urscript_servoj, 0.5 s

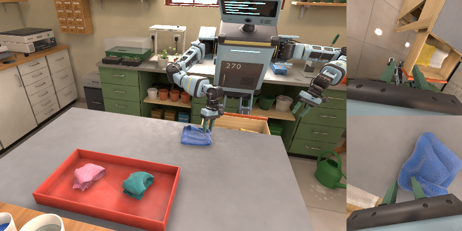R joints 89 31 -81 93 57 -85 13, 546 -163 822, 20 -7 -98, 72 -66 20, 36. L joints 123 93 -119 133 -92 58 -133, 335 339 884, 13 -35 -93, 16 -92 36, 46. Torso joints 436. Base. Camera 1543 -145 1476, -85 -18 -50, -22 98 2
servoj([1.5533, 0.5473, -1.4112, 1.6212, 0.9968, -1.4893, 0.2312]) # right
rq_move(172) # right
servoj([2.1415, 1.6187, -2.0723, 2.3134, -1.6003, 1.0038, -2.3198]) # left
rq_move(149) # left
set_torso([0.436])
set_base([0.000, 0.000, 0.0000])

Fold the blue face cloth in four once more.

servoj([1.5474, 0.5473, -1.4123, 1.6172, 0.9944, -1.4800, 0.2305]) # right
rq_move(216) # right
servoj([2.1422, 1.6186, -2.0716, 2.3128, -1.5992, 1.0045, -2.3204]) # left
set_base([0.000, 0.000, 0.0001])
